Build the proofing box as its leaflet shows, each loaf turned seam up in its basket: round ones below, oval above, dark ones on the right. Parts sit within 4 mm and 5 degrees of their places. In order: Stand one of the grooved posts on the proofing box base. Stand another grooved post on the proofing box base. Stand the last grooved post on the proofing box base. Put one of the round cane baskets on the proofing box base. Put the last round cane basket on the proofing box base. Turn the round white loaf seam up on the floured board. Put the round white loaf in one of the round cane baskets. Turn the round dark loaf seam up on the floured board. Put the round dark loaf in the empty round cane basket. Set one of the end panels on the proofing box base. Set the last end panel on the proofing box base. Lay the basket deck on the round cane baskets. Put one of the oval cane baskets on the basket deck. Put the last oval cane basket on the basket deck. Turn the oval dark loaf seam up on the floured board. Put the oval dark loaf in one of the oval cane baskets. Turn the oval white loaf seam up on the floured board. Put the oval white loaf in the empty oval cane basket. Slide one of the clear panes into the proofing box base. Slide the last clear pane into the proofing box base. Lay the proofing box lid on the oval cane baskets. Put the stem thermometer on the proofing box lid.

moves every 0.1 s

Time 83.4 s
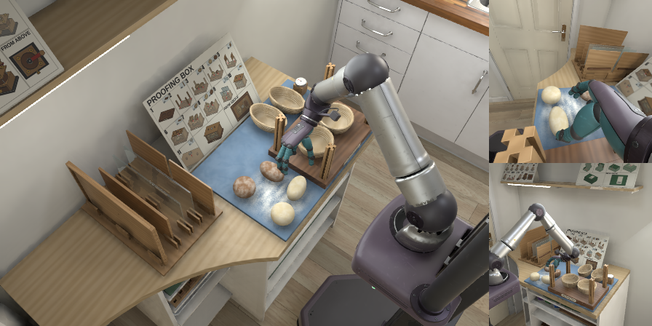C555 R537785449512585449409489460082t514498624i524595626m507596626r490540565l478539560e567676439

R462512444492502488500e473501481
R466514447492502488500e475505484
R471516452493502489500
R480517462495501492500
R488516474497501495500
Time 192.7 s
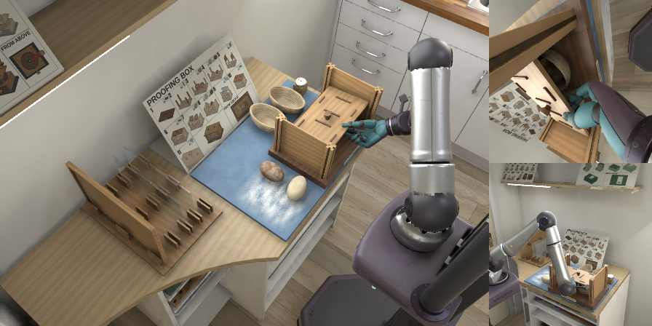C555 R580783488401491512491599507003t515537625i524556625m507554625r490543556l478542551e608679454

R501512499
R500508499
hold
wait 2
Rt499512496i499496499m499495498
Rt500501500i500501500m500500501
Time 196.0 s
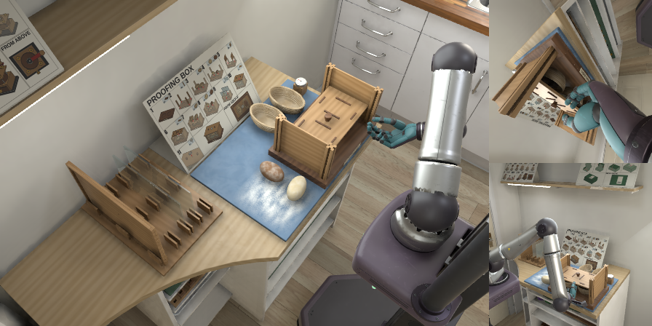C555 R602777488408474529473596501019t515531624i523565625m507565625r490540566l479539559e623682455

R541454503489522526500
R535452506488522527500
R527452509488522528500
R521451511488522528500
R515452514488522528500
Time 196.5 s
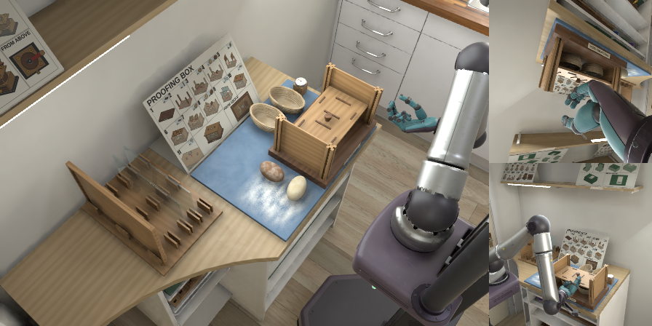C555 R618755493440452564437577499021t515528624i523564625m506565625r490540566l478539560e633676447

R510451516488522527500
R504451518488521527500
R500451519488521527500
R496451521488521528500
R493451522487521528500
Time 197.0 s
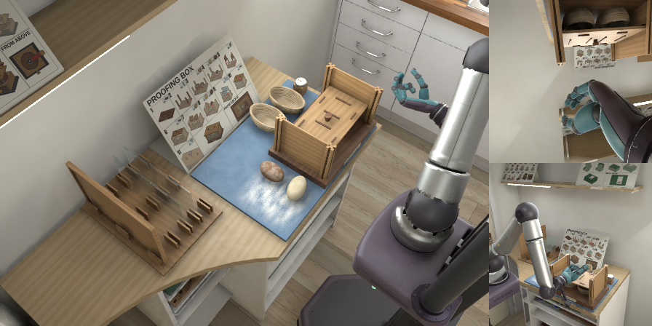C555 R621735503483451585413549510021t515528624i523564625m506565625r490540566l478539560e630663436

R489453523487521528500
R486456522487521528500
R482461521488521528500
R479465520488521529500
R475471518489521529500
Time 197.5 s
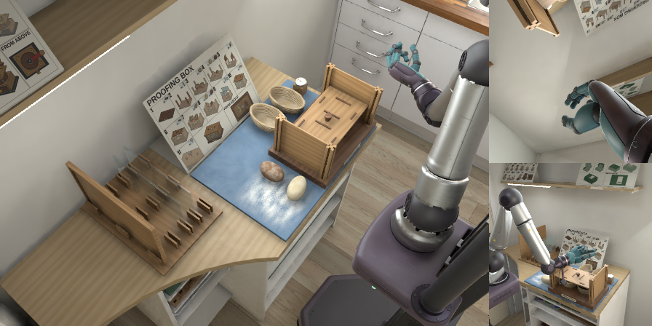C555 R616718513526469592407516532021t515528624i523564625m506565625r490540566l478539560e618649418

R472477516489520530500
R467484514490520530500
R464490512491519530500
R459498510492519531500
R454505507493519531500
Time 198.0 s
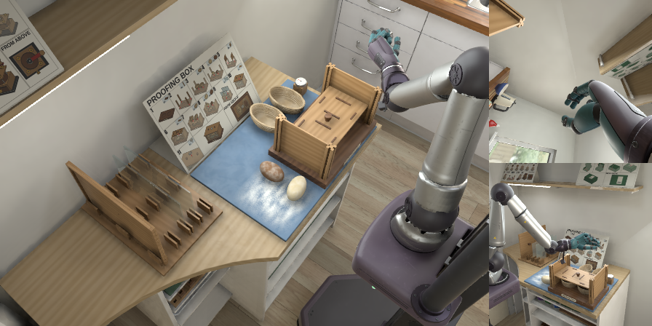C555 R605714517555496583417487554021t515528624i523564625m506565625r490540566l478539560e609645408

R449514504493519531500e485506515
R445522502494519531500
R443528499495519531500
R442533498495519531500
R442537496496519530500
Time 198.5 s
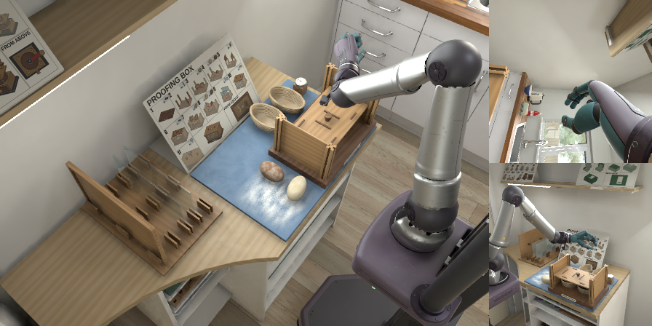C555 R581725518569534563450460577021t515528624i523564625m506565625r490540566l478539560e601649417

R443539495496519530500
R445541494497518528500
R446541494497517527500
R447542494497517526500
R448543494497517526500
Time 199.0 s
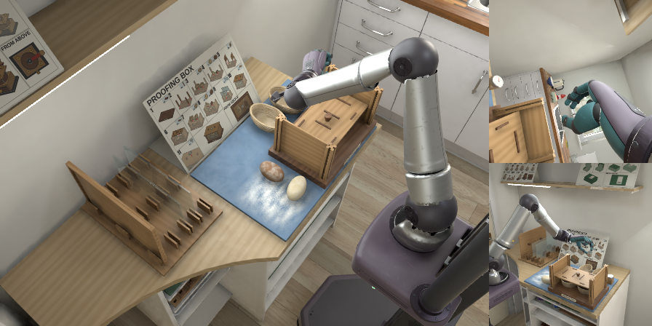C555 R558743514563564543489452587021t515528624i523564625m506565625r490540566l478539560e588660433

R449544493497516525500e472537532
R450545493498515524500
R451545493498515524500
R451546493498515523500
R452546493498515523500
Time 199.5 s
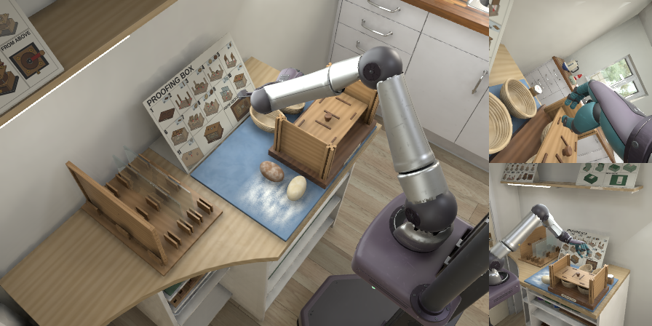C555 R536763511546584528524458587021t515528624i523564625m506565625r490540566l478539560e576675444

R453547493498514523500
R454548493498514522500
R455548493498513522500
R457547493499513520500
R462544494499511519500
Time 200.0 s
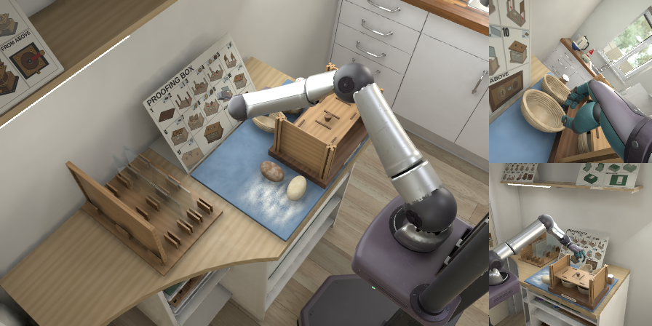C555 R516783508523596519552472581021t515528624i523564625m506565625r490540566l478539560e565693449

R472537496499508514500
R483529498499505510500
R493518499
R498508499500501503500
R500502499
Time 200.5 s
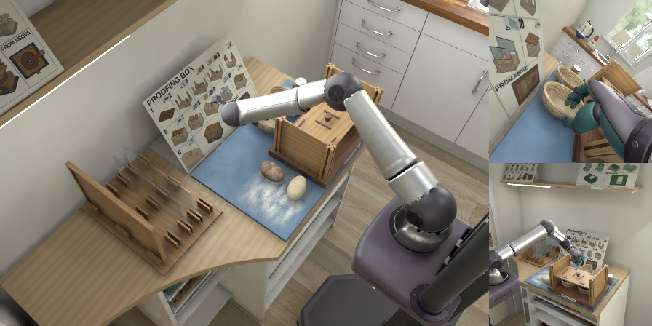C555 R510793507513598516559479578021t515528624i523564625m506565625r490540566l478539560e561702451

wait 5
R502499501
hold
hold
hold
R501500499
hold
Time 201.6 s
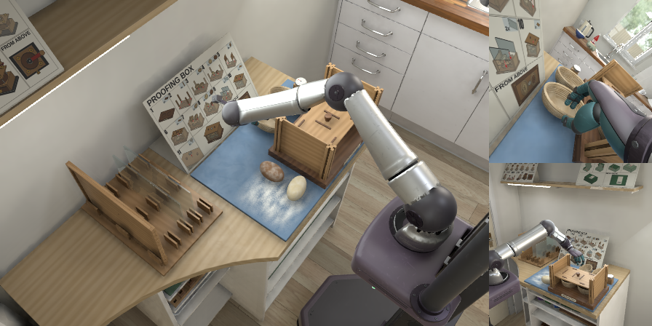C555 R510793507513598516560479578021t515528624i523564625m506565625r490540566l478539560e561702451

R501501499
R502509501500502500500
R503518502500503500500
R504524503
R504524503
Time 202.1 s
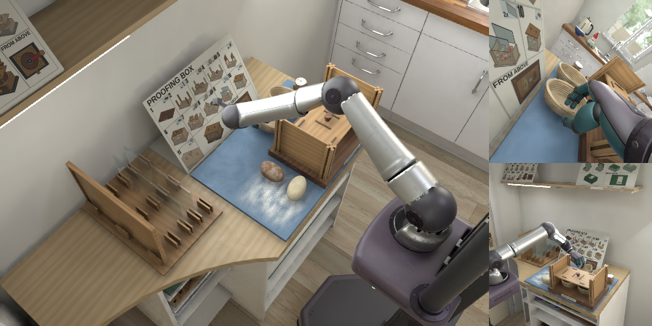C555 R510798507513598516561479576021t515528624i523564625m506565625r490540566l478539560e560705451

R503516502
R502508501
hold
hold
hold
Rt500504500i500496500m500496500
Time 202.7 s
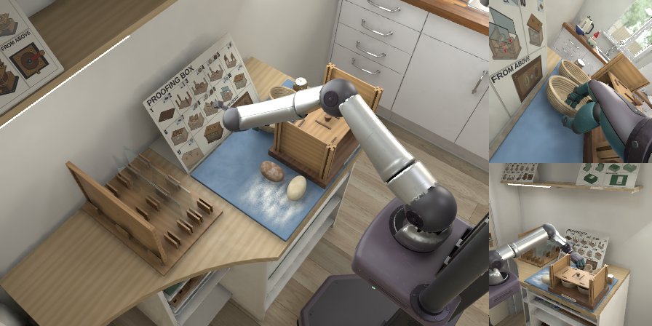C555 R511802508513598516562479576021t515529624i523564625m506564625r490540566l478539560e559708452

hold
Rt500504500i500496500m500495500
Rt500504500i500496500m500495500
Ri500496500m500495500
Rt500504500i500496500m500495500
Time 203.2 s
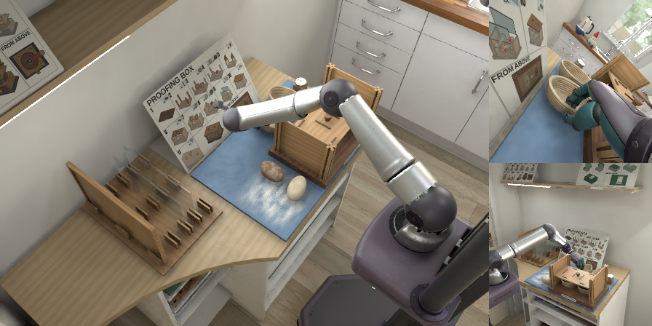C555 R511802508513598516561479576007t515535624i524558625m507557625r490540566l478539560e559708452

Rt500504500i500495500m500495500
Rt500504500i500495500m500501500
Rt500502500i500495500
Rt500503499i500499499m500497499r500500499
Rt501509497i499496498m499493498r500500497l501500498
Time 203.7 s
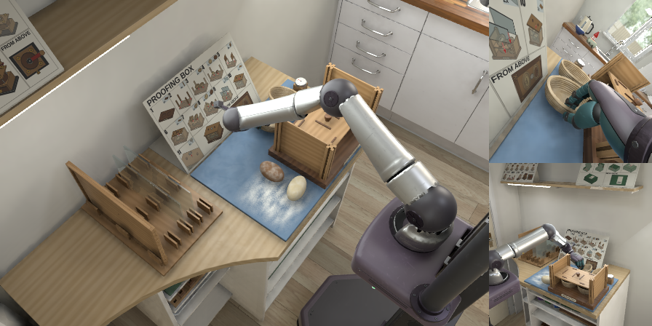C555 R511802508513598516562479576003t515537624i524554626m507555625r490540566l478539560e559708452

Rt502516494i498493496m499490496
Rt502517494i498492497r500500497l501500497
Rm499491496r500500497
R501498500r500500497l501500497
R502489500i498492497r500500497
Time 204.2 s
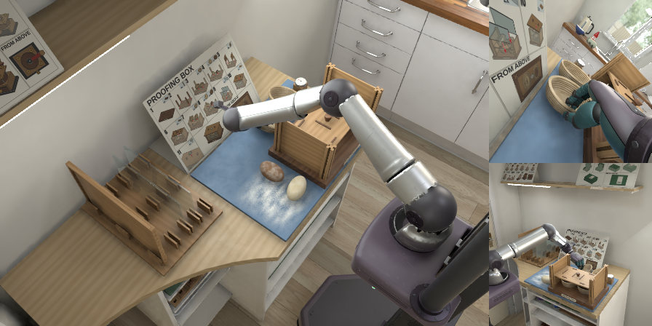C555 R511802508513598516561479576000t515538624i524554625m506554625r490540561l479539556e559708452

R504479500r500500497l500500498
R511465502501500500500l500500498
R519455505502500499500t501516494r500501497l500500498
R528449507503498498500
R534446507504497497500l500501498
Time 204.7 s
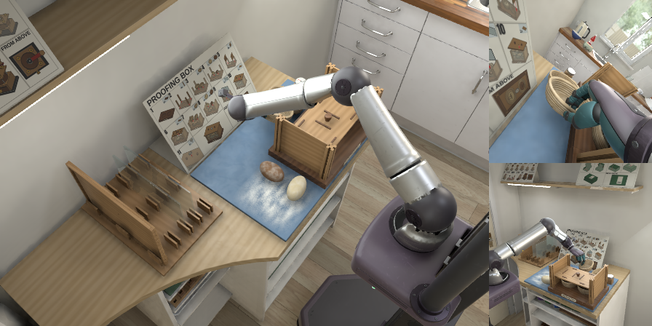C555 R517787510514597518560477576000t515539624i524554625m506554626r490541558l479540553e565698452

R539447505504496497500
R544450502504496496500r500501499
R549456498503497495500
R554463495502498495500r499501499l500501499
R559472491
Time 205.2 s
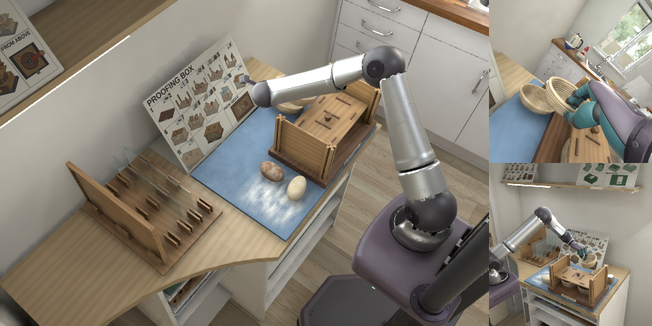C555 R536768511518595524555470578000t515539624i524554625m506554626r490542556l478541551e579678448

R562480488500500497500e541467486
R564489484499501498500
R564495482499501498500
R560500482499501499500
R553504483499502499500
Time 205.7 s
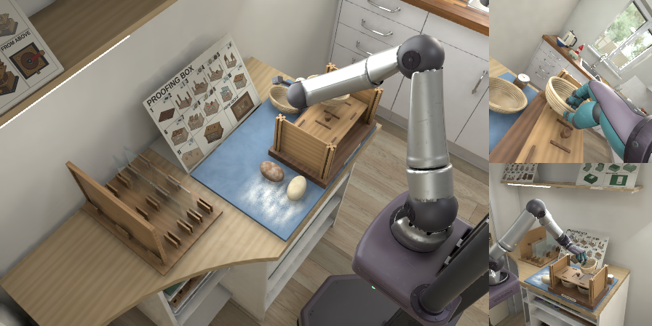C555 R562765505521595523555469578000t515539624i524554625m506554626r490542556l478541551e595665441

R539509487
R525512491499501499500
R513510495
hold
hold
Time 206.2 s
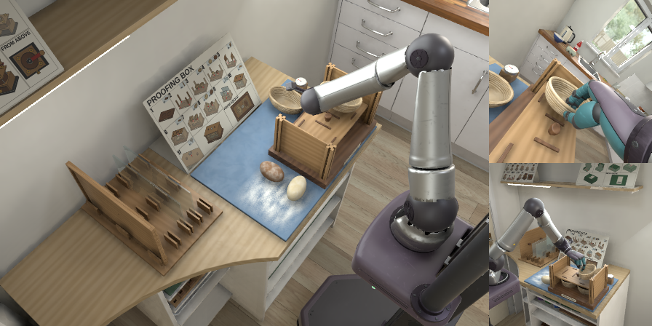C555 R570768503522595522556470577000t515539624i524554625m506554626r490542556l478541551e599663440

hold
hold
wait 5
R500506500500502500500
R500511501500504499500
R500515501500504499500
